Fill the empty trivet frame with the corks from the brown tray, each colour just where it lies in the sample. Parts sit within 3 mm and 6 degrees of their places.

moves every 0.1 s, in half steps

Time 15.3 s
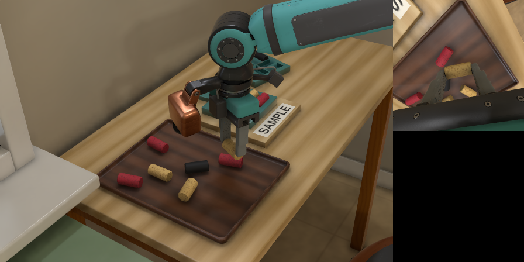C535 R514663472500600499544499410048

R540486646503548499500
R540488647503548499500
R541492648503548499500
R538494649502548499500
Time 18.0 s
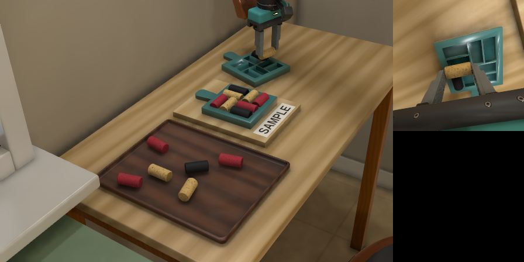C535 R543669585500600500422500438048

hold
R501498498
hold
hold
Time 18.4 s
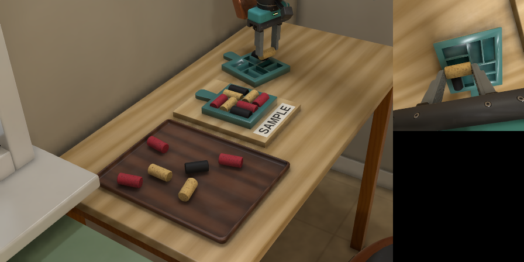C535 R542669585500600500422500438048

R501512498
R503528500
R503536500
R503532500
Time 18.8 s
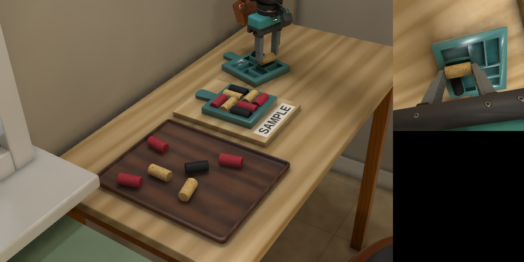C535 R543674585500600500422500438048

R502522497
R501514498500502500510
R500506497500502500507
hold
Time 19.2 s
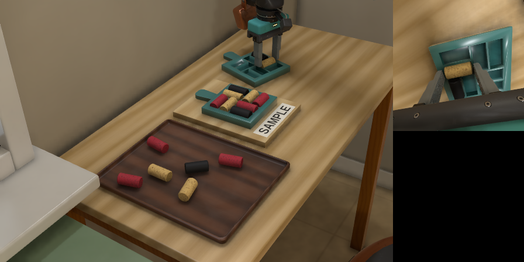C535 R543677585500600500421500438055

hold
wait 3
R501478496
R500458490500500500507
R493438467500506500500
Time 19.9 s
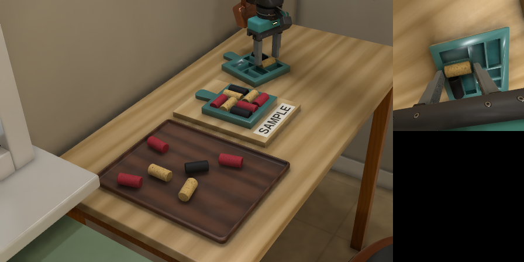C535 R542675584500600500421500438056

R484432439500512500500
R474440402500522500500
R468454378500530500500
R465468363500534500500
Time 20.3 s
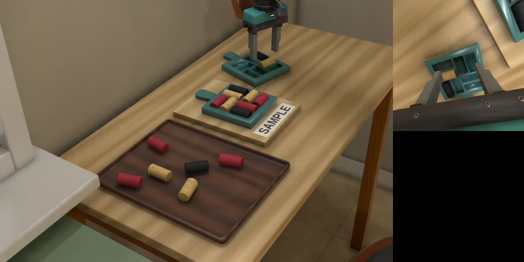C535 R538664570500600500415500448062

R461478360500536500500
R461486357500536500500
R461492356499536502500
R460496355499536502500
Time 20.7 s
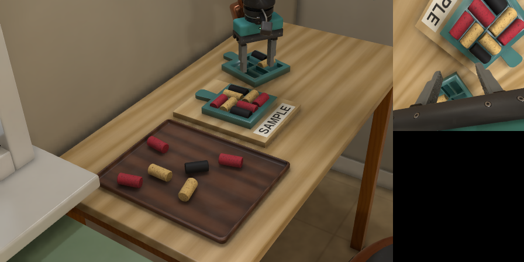C535 R531661544500600501405501469062

R461500357497536501500
R460502355498536499500
R461506355498538500500
R461508355498538502500
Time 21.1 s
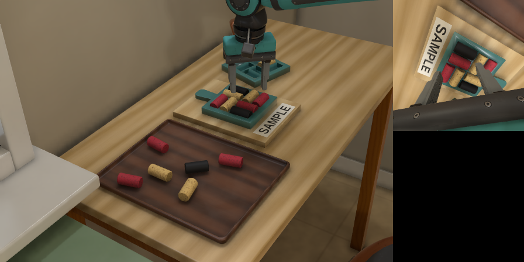C535 R524662519501600501400501491062

R460512356498536502500
R462516357498536502500
R462522361498536500500
R467528376498536500500
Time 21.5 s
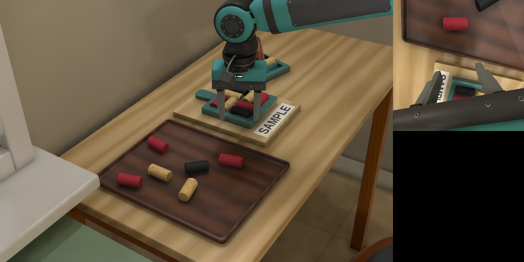C535 R517665493500600501401500514062

R471530397498532500500
R481530426498526500500
R488528454498520500500
R495518476498512501500
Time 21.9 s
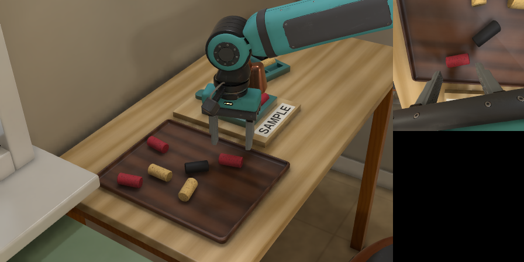C535 R513670478500600501405500531062

hold
R499502498
hold
hold
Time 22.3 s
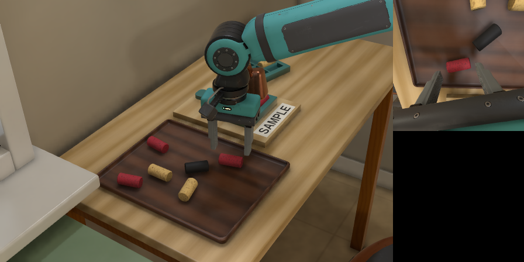C535 R512672477500600500406500534062

hold
hold
R503498501
hold
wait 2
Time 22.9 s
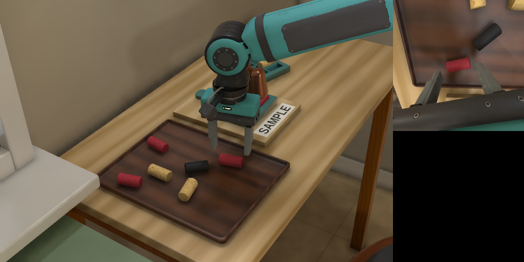C535 R512672477500600500406500533062

R502514499
R504530499
R504534499
R502526499
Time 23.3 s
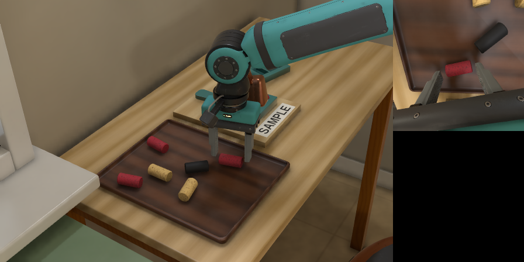C535 R512677477500600500406500533062

R502512499501500502500
hold
R502500499
R502498499500500500482
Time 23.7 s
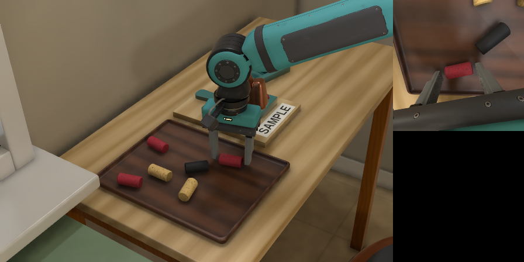C535 R512678477500600500406500533062

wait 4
R502498499500500500496
hold
hold
R500498500500500500505
hold
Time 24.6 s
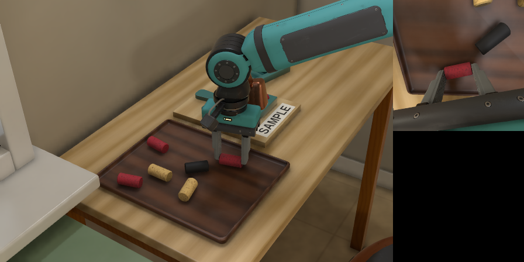C535 R512678477500600500406500533048

hold
hold
R503476503
R505456509
R515436535500494500500
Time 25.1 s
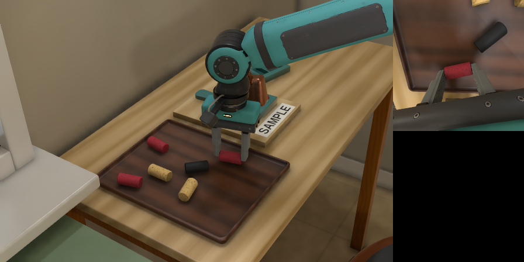C535 R513675478500600500406500533048

R525432565500486500500
R538440603500474500500
R546454628500466500500
R551470646502462499500
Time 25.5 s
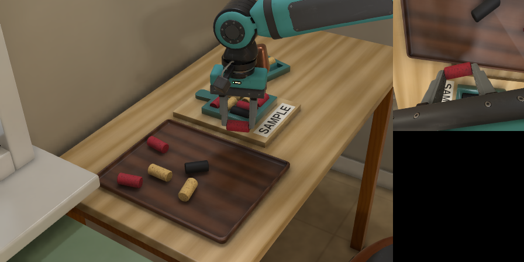C535 R518664494500600499402500520048

R553480650502460500500
R553486652504460499500
R554492652502458500500
R554496653502458500500
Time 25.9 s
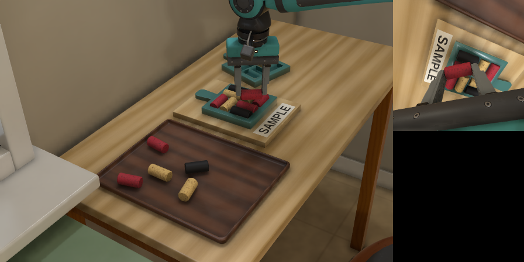C535 R527661521500600499400500495048

R554500653502458500500
R556504652504460499500
R555508653504460499500
R554512652502458499500
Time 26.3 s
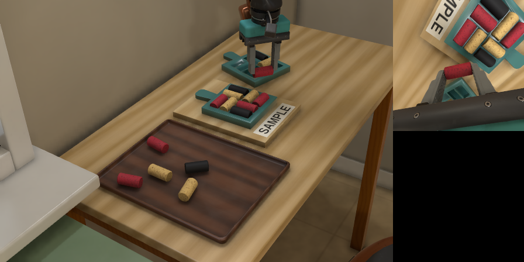C535 R537662548500600499405499470048

R553516649503458499500
R548520633503460499500
R541524610503464499500
R530526578502470501500
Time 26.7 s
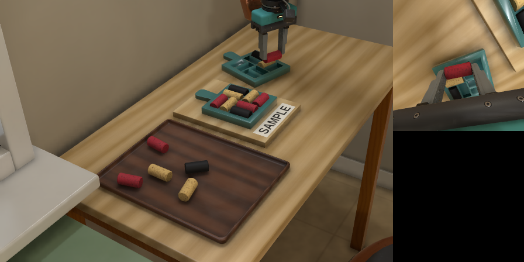C535 R545666573500600499415500447048

R519526549502476501500
R510518524
R504508508
R502500501
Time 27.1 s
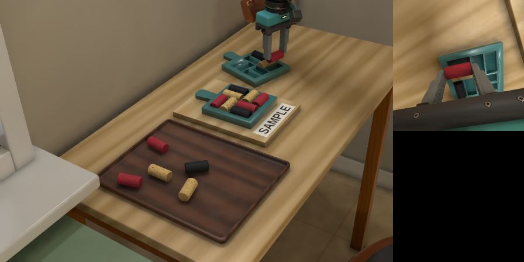C535 R547670579500600500421500438048

hold
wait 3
R501496496
hold
hold
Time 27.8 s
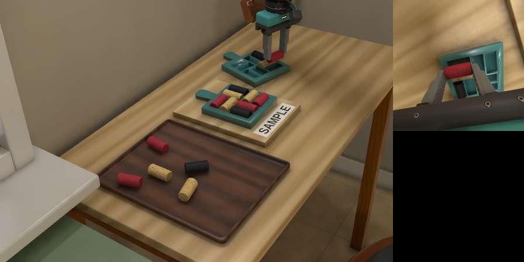C535 R547670579500600500421500438048

hold
R498514499500498500500
R497528498
R497536498
R498532499
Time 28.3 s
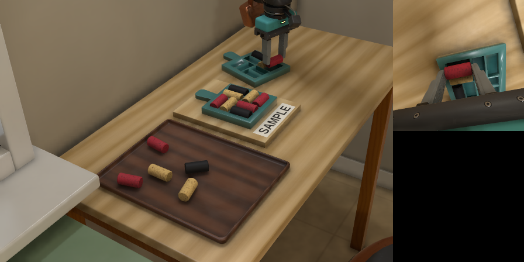C535 R547674579500600500422500438048

R501524498
R501516498500500500510
R501506498500500500507
R501500498
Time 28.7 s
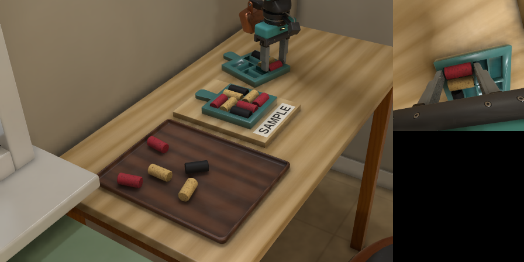C535 R547678579500600500422500438055

hold
hold
hold
R501476496
R496454489500500500507
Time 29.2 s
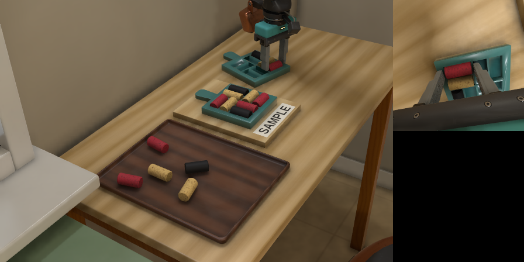C535 R547676579500600500422500438059

R485436465502502501500
R470434435500506500500
R454442403500512500500
R442454379500516500500
